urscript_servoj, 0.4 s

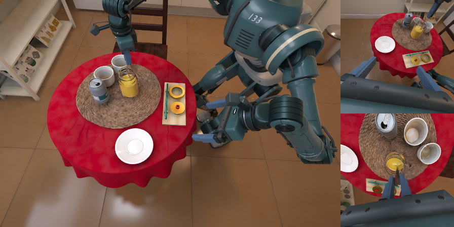R joints 103 5 -94 50 -77 97 43, 572 -38 202, -2 1 -100, 4 -100 -1, 16. L joints 22 63 14 117 -85 91 -15, 427 328 247, 50 -50 -71, -71 -70 0, 110. Torso joints 260. Base. Camera 637 530 706, -23 -48 -85, -94 35 5
servoj([1.7983, 0.0865, -1.6433, 0.8680, -1.3428, 1.6910, 0.7501]) # right
rq_move(218) # right
servoj([0.3843, 1.1080, 0.2470, 2.0408, -1.4808, 1.5819, -0.2558]) # left
rq_move(0) # left
set_torso([0.260])
set_base([0.000, 0.000, 0.0000])

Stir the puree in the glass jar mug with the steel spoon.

servoj([1.7969, -0.0444, -1.6438, 0.6517, -1.3453, 1.7196, 0.6685]) # right
rq_move(237) # right
servoj([0.3851, 1.1083, 0.2458, 2.0409, -1.4811, 1.5819, -0.2550]) # left
set_base([0.000, 0.000, -0.0005])
